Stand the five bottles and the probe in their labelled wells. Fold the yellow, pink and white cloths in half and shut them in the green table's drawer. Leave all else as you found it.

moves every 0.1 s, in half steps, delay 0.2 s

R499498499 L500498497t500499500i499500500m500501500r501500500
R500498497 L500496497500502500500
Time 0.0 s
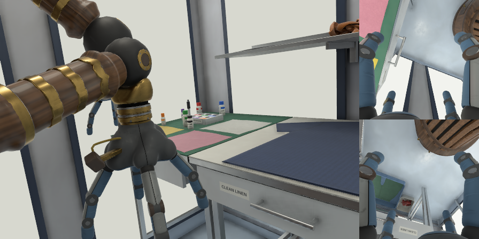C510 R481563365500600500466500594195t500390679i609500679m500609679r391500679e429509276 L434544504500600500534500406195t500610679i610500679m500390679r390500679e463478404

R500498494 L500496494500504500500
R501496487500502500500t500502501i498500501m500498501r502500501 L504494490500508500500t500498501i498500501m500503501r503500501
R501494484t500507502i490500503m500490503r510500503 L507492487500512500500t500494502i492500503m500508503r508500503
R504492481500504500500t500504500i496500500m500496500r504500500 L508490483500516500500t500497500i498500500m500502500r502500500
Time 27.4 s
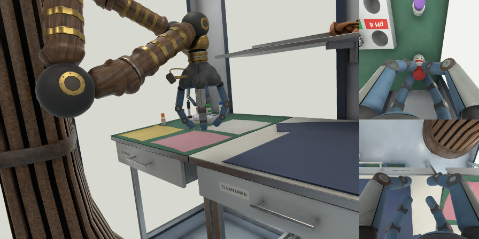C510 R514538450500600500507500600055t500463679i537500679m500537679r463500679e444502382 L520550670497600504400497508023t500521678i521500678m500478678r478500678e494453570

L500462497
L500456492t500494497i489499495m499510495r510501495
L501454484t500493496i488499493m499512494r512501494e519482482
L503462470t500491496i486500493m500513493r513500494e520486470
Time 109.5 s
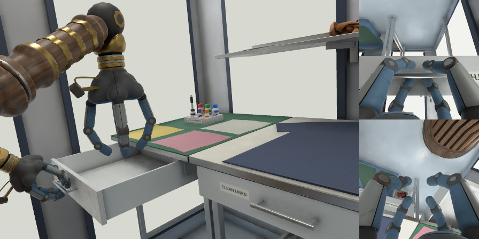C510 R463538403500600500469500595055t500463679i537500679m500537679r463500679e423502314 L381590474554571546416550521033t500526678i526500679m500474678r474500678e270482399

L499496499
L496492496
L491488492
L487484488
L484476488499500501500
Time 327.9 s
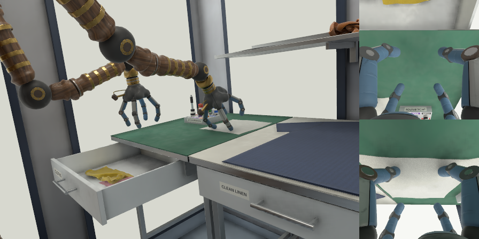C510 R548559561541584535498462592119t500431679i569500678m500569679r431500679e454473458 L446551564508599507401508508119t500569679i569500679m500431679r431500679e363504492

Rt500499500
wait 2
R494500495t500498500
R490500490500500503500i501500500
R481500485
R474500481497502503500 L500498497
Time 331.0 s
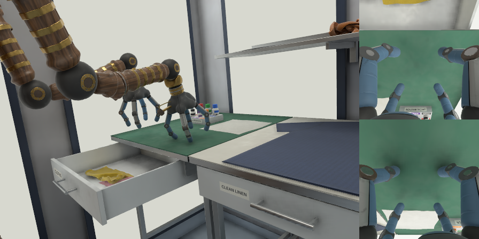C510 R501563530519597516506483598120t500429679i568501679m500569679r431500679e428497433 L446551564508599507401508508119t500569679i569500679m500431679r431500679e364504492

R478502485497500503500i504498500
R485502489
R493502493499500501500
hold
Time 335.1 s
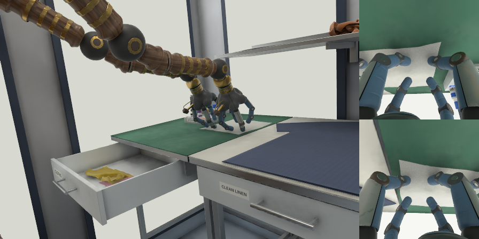C510 R559563545531589534490468594060t500460678i540500678m500540678r460500678e462473453 L533563575538589525408532524060t500540678i539500678m500460679r460500679e418464513

Lt500501501
L494502497
Rt500498501
Lt500502501
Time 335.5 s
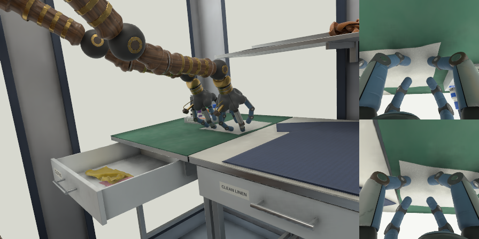C510 R559563545531589533490468594059t500461678i540500678m500540678r460500678e463472453 L533563575537589526408532524059t500539678i539500678m500460679r460500679e419462513

hold
R497502497 Lt500503502
L494502495
R496502496t500497501 L491502495
R493502493t500497502 L490504493
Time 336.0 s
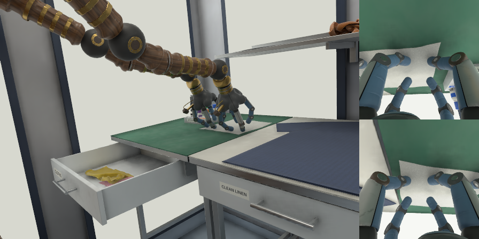C510 R559563545531589533490468594059t500461678i540500678m500540678r460500678e463472453 L533563575537589526408531524059t500539679i539500678m500460679r460500679e419462513

R490502493 L488504492t500504501
R488502492t500496502 L488502489
R490502490 L487502488
R490502490t500495501 L485502489t500505502
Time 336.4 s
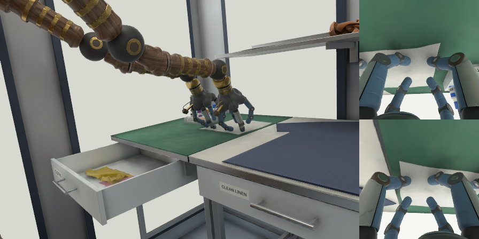C510 R558563545531589534490468594059t500462679i540500678m500540678r460500678e461474452 L532563575538589526408532524059t500538678i539500678m500460679r460500679e417466512

R490502490 L487502491t500506502
R488502492t500494501 L488502492
R491502492t500494502 L488504492t500506502
R491502492 L490504493
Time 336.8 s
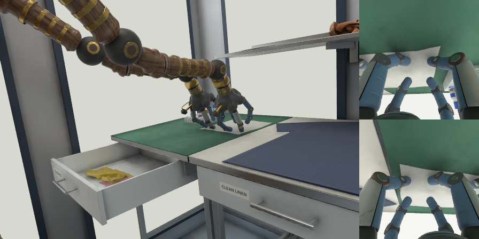C510 R557563544531589534490468594060t500460678i540500678m500540678r460500678e459476451 L531563573538589526408532524059t500539679i540500678m500460679r460500679e415469510

L490504493t500507502
R494504495
hold
Lt500507502
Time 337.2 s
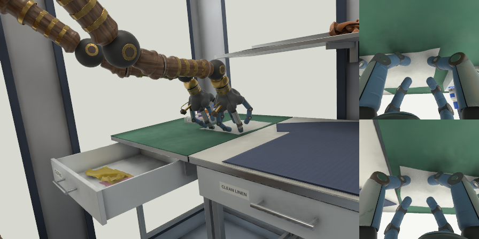C510 R556563543531589534490468594060t500460679i540500678m500540678r460500678e458477450 L531563573538589526408532524060t500539679i540500678m500460679r460500679e414471509

hold
Lt500507502
hold
R494500495 L491500495t500508502
R494498495t500492502i503500500m500502500r497500500 L491498495t500509502i502500500m500498500r498500500
R494492495 L490492493t500508502
R493484493t500492501m500503500r497500500 L490486493t500509501i503500500m500497500r497500500
R493480493t500493500i503500500m500504500r497500500e495498506 L491480495
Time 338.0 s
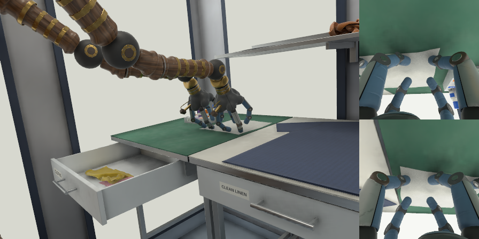C510 R556562542531589534490468594066t500456680i542500678m500541679r458500678e457478450 L530562572538589525408532524066t500545680i541500678m500459679r459500679e413472508

R491476495t500499499i503500500r497500500 L491476495t500500499i504500500m500497500r497500500
R488478495499500501500i505500500m500505500r495500500 L486476495t500496499
R490480493499502501500t500501499 L480478495499498501500t500497499i504500500m500496500r496500500
R488484495497502503500t500498499i505500500m500505500r495500500 L470482494497498503500r497500500
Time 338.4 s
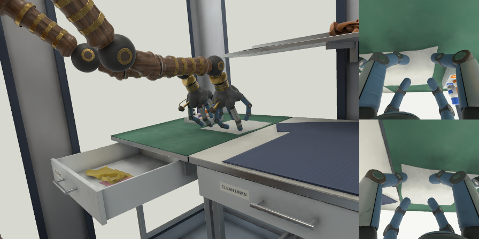C510 R554558541530589533490468594075t500451680i545500678m500546679r455500679e454480449 L528558571538589525408532524073t500548680i544500679m500456679r456500679e409476506

R487488493496502504500t500498499m500503500 L464482494496498504500t500501500i503500500m500497500r497500500
R484490494496504504500t500496500i505500500m500505500r495500500 L459486494496496507500t500502500m500498500r498500500
R484492494496504504500 L459486494496496507500t500502500i502500500m500497500r497500500
R484494494495504506500t500495500i505500500m500506500r495500500 L456488495495496506500t500503500i503500500m500497500r497500500
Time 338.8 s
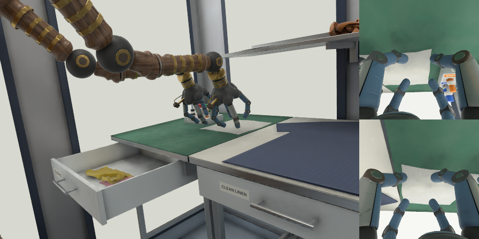C510 R551556540529591531493470595082t500449679i551500679m500551679r449500679e453481449 L521554571534591524407530521076t500548679i548500679m500452679r452500679e405481504

R483492492493504505500t500497500i503500500m500503500r497500500 L457486496496496504500
R483492492493504505500t500495500i505500500m500505500r495500500 L457488496496496507500t500503500i503500500m500497500r497500500
R483494492495504506500t500497500i503500500m500503500r497500500 L457486496496496507500
R484492494496504504500t500495500i506500500m500506500r494500500 L457486496495496506500t500503500i503500500m500496500r496500500
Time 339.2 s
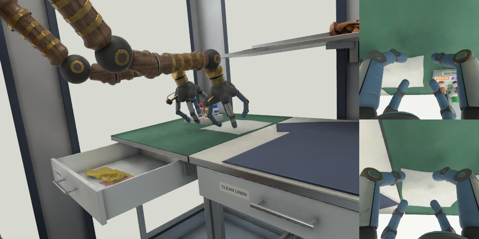C510 R548555539526593526497474597092t500444679i556500679m500556679r444500679e452480450 L511552570530593522405526517082t500551679i551500679m500449679r449500679e399486502

R484492494496504504500t500498500i503500500m500503500r497500500 L457486496495496506500m500498500r498500500
R483492492495504506500t500494500i506500500m500506500r494500500 L456488495496496507500t500503500i504500500m500497500r497500500
R486492492495504506500t500497500i503500500m500503500r497500500 L456488495496496507500
R486494492495504506500t500494500i506500500m500506500r494500500 L457486496495496506500t500504500i504500500m500496500r496500500
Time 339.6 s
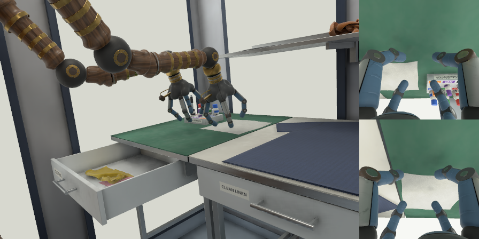C510 R545553537523595522501477597102t500439679i561500679m500561679r439500679e451480451 L502549569525595519404522514089t500554679i554500679m500446679r446500679e395489501

R484494494495504506500t500498500i503500500m500503500r497500500 L459486494496496504500t500502500i502500500m500498500r498500500
R483494495495502506500t500494500i506500500m500506500r494500500 L460488496497496506500t500503500i503500500m500496500r496500500
R484494494496502504500t500497500i503500500m500503500r497500500 L463490496496496507500m500498500r498500500
R486494495496502504500t500494500i506500500m500506500r494500500 L469490498496498504500t500503500i503500500m500497500r497500500
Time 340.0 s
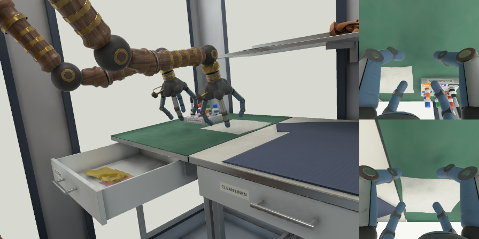C510 R542552536520596518504481598113t500434679i566500679m500566679r434500679e451479452 L493547568521596517402519510095t500558679i558500679m500443679r443500679e391492500

R486496498496502504500t500498500i503500500m500503500r497500500 L475490501497500503500
R487496502496500504500t500494500i507500500m500506500r493500500 L479494502497500503500t500502500i502500500m500498500r498500500
R489496503496500504500t500498500i503500500m500502500r497500500 L482496502497500503500t500502500i502500500m500498500r498500500e510494501
R489494503496500504500t500494500i506500500m500506500r494500500 L483496503497500503500m500498500e510494501
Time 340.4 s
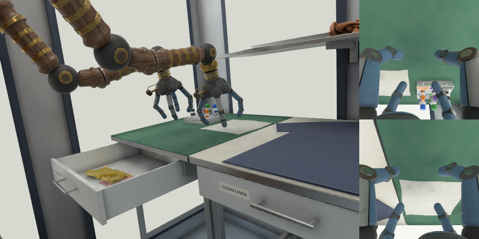C510 R539552536517598514506484599123t500429679i571500679m500571679r429500679e451478453 L487545568518597515402517509101t500560679i560500679m500440679r440500679e388493500

R489494503497500503500t500498500i502500500m500503500r498500500 L485494502497500503500t500502500i502500500m500498500r498500500
R489496503497500503500t500493500i507500500m500507500r493500500 L483494503
R489498503496500504500t500498500i502500500m500502500r498500500 L483496503500500503500i502500500m500498500r498500500
R487496502496500504500t500494500i507500500m500507500r493500500 L483496503499500504500t500501500
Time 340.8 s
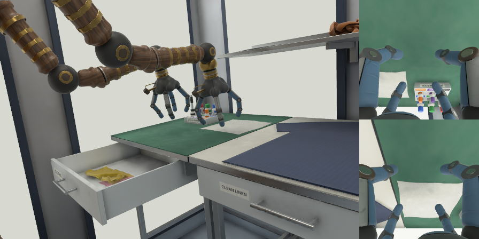C510 R537551537514598512506487599134t500423679i576500679m500576679r424500679e452476455 L484544569516598513402515509105t500563679i562500679m500438679r438500679e388493499

R490494502497500503500t500498500i502500500m500503500r498500500 L483494503t500502500i502500500m500498500r498500500
R490496502497500503500t500493500i507500500m500507500r493500500 L483494503499500501500
R489496503496500504500t500498500i502500500m500502500r498500500 L483496503499500501500i502500500m500498500r498500500
R487496502496500504500t500494500i507500500m500506500r493500500 L483494503497500503500t500501500
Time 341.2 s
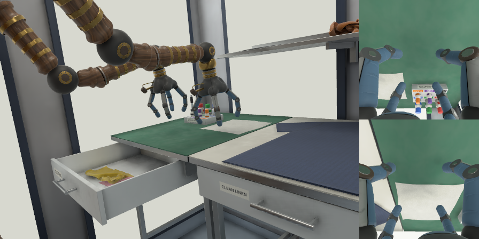C510 R534551538511599509507490599145t500418679i582500679m500582679r418500679e452474457 L480544570514598512401513509108t500564679i564500679m500436679r436500679e387493500

R489496500497500503500t500499500i501500500m500501500r499500500 L483494503t500502500i502500500m500498500r498500500
R490496502499500504500t500494500i506500500m500506500r494500500 L483494503499500501500
R489494503497500506500t500499500i501500500m500501500r499500500 L483494503499500501500i502500500m500498500r498500500
R489494503496500504500t500494500i506500500m500506500r494500500 L483494503497500503500t500501500
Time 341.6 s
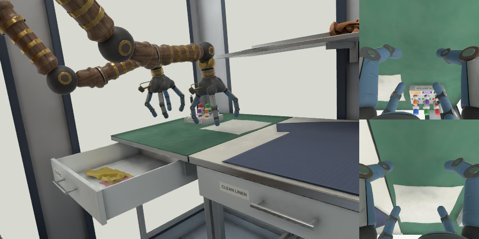C510 R532551539508599507507493599153t500413679i586500679m500586679r414500679e453472459 L477543571513599511401512509112t500566679i565500679m500435679r435500679e386494500

R487498502496500504500t500499500i502500500m500502500r499500500 L483496503t500501500i502500500m500498500r498500500
R490496502497500503500t500494500i507500500m500507500r494500500 L483494503497498503500t500501500
R490496502497500503500t500499500i502500500m500502500r498500500 L485494502t500502500r498500500
R487496502496500504500t500494500i506500500m500506500r493500500 L485494502499500501500m500499500
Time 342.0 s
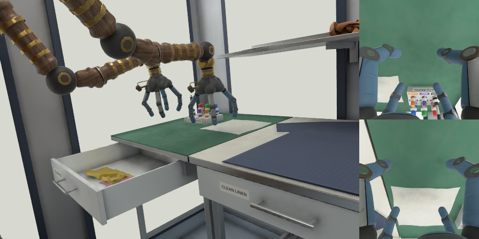C510 R530550540505600504507496600163t500409679i591500679m500591679r409500679e455469461 L473542573511599509401510508114t500567679i567500679m500433679r433500679e386494501

R487496502t500499500i501500500m500501500r498500500 L483496503t500502500i502500500m500498500r498500500
R490496502497500503500t500494500i506500500m500506500r493500500 L483494503497500503500
R490494502496500504500t500498500i502500500m500502500r498500500 L483494503
R490494502t500493500i507500500m500507500r494500500 L486494503500500503500t500501500m500499500
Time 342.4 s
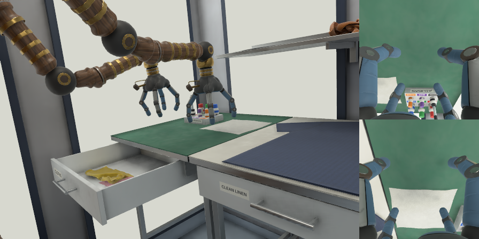C510 R528550541503600501507498600172t500404679i596500679m500596679r404500679e456467462 L470541574510599508401509508118t500569679i568500679m500432679r431500679e385494502

R492498500499500504500t500499500i502500500m500502500r499500500 L487496502500500503500
R493498499t500495500i506500500m500506500r494500500 L490496499499500501500
R496496499499500501500t500496500 L493498499
hold
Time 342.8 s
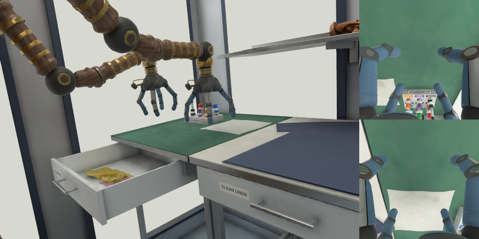C510 R526550542500600500507500600183t500399679i602500679m500602679r399500679e457465464 L467541574508599507401508507119t500569679i569500679m500431679r431500679e384494502

hold
hold
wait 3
R497496494
hold
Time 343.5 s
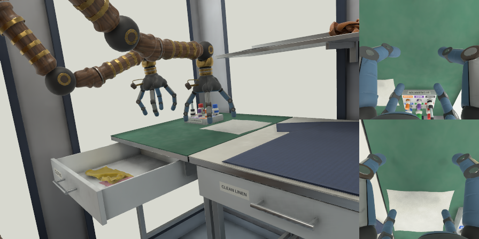C510 R526549542500600499507501600190t500395679i605500679m500605679r395500679e457464464 L467541575508599507401508507119t500569679i569500679m500431679r431500679e384494502

hold
hold
R499502499 L500502497
R497516497e507506507 L500516497e507514504
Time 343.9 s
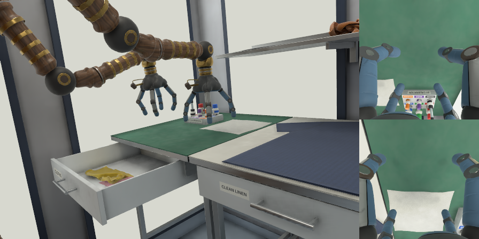C510 R526549541500600499507501600190t500395679i605500679m500605679r395500679e457465464 L467541575508599507401508507119t500569679i569500679m500431679r431500679e384494502

R498532496e505526507 L500532497e507532504
R498544496e507534504 L499544499e507540504
R499542499e510530504 L499542499e504538504
R497536497e510530504 L499536499e506536505
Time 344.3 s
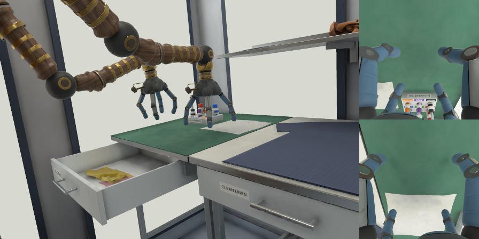C510 R526556541500600499507501600190t500395679i605500679m500605679r395500679e457470464 L467548575508599507401507507119t500569679i569500679m500431679r431500679e384501502

R497522497e507524504 L499524499e507528504
hold
hold
L498496496
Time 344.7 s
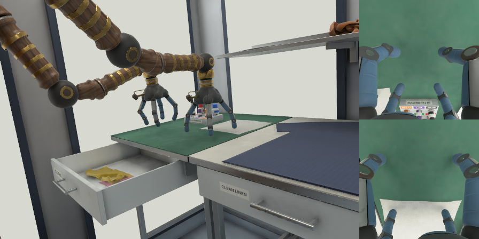C510 R526562542500600499507501600190t500395679i605500679m500605679r395500679e456477464 L467553575508599507401508508119t500569679i569500679m500431679r431500679e385507502

hold
hold
R500500497
R500502497
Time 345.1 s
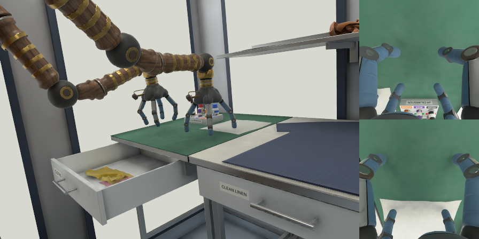C510 R526562542500600499507501600190t500395679i605500679m500605679r395500679e456477465 L467553574508599507401508507119t500569679i569500679m500431679r431500679e384507502

R500504497
R501506499
R501508499500500503500
R501508499
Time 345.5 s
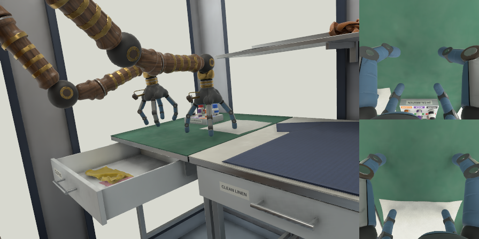C510 R526563542499600499507501600190t500395679i605500679m500605679r395500679e458476465 L467553574508599507401508507119t500569679i569500679m500431679r431500679e384507502

R500506497
R498504496
R498504496
hold
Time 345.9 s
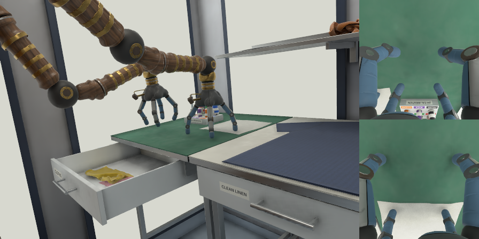C510 R526565542498600499507501600190t500395679i605500679m500605679r395500679e460474465 L467553574508599507401508507119t500569679i569500679m500431679r431500679e384507502

R497500497
R497500497
hold
hold
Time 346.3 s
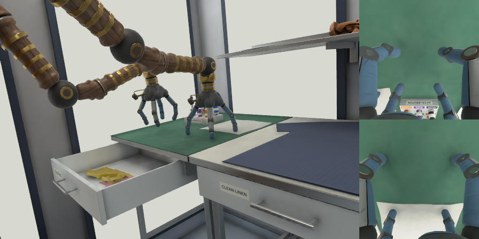C510 R526566542498600499507501600190t500395679i605500679m500605679r395499679e460474465 L467553574508599507401508507119t500569679i569500679m500431679r431500679e384507502

hold
R497498494
R495498493r501501500
R494498492
R491498492r501500500
R491498492
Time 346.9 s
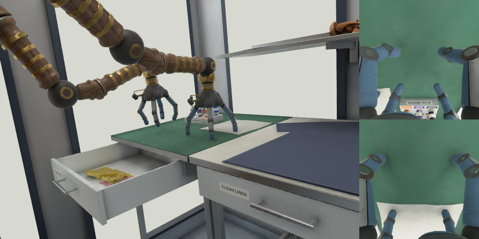C510 R526566542499600499507501600190t500395679i605500679m500605679r395500679e459475465 L467553574508599507401508507119t500569679i569500679m500431679r431500679e384507502

R493498490
R493498490
R493498490
R494500492
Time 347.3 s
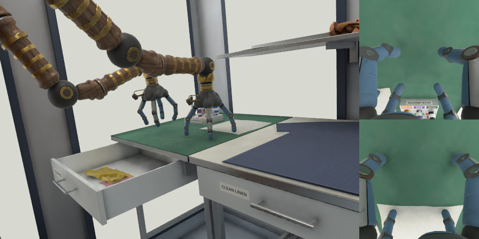C510 R525566541498600499507501600190t500395679i605500679m500605679r395501679e456478463 L467553574508599507401508507119t500569679i569500679m500431679r431500679e384507502

R494500495
R496498496r501499500
hold
hold
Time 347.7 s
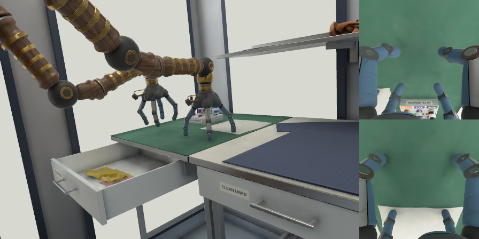C510 R524566540499600499507501600190t500395679i605500679m500605679r394501679e455479463 L467553574508599507401508507119t500569679i569500679m500431679r431500679e384507502

R501492499
R504488501
R507490504
R510494507
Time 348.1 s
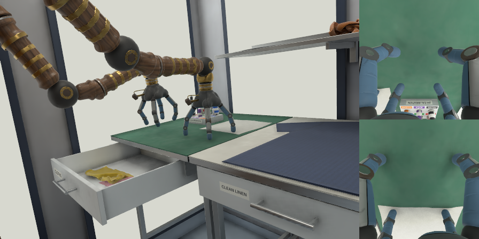C510 R524565540498600499507501600190t500395679i605500679m500605679r395500679e456478463 L467553574508599507401508507119t500569679i569500679m500431679r431500679e384507502

R510496507
R507500504
R503502500
R499502499
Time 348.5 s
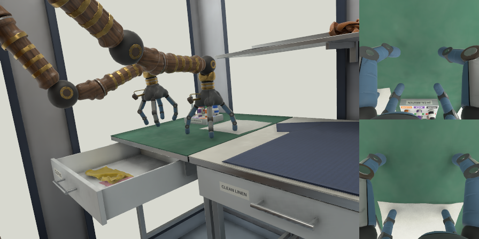C510 R526565542498600499507501600190t500395679i605500679m500605679r395500679e460474465 L467553574508599507401508507119t500569679i569500679m500431679r431500679e384507502

R497504497
R498506496
hold
hold
